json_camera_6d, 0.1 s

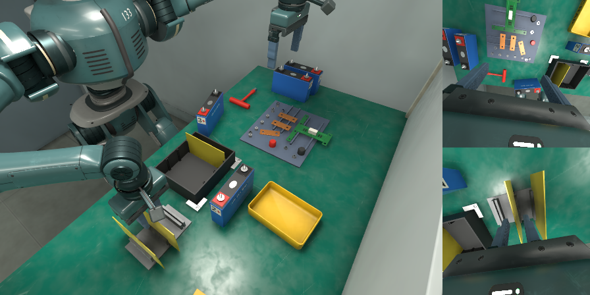R -162 161 586, 3 68 73, -61 59 -53, 30. L 172 -255 696, 3 68 73, -65 57 -50, 110. Base. Camera 1425, -4 -68 -73
{"right": {"position": [-0.162, 0.161, 0.586], "rotation": [0.792, 0.429, -0.433, -0.609, 0.593, -0.526], "gripper": 0.030}, "left": {"position": [0.172, -0.255, 0.696], "rotation": [0.757, 0.463, -0.462, -0.653, 0.570, -0.498], "gripper": 0.110}, "base": [0.000, 0.000, 0.000]}

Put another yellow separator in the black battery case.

{"right": {"position": [-0.162, 0.161, 0.585], "rotation": [0.792, 0.429, -0.434, -0.609, 0.593, -0.526], "gripper": 0.000}, "left": {"position": [0.172, -0.255, 0.696], "rotation": [0.757, 0.463, -0.462, -0.653, 0.570, -0.498], "gripper": 0.110}, "base": [0.000, 0.000, 0.000]}
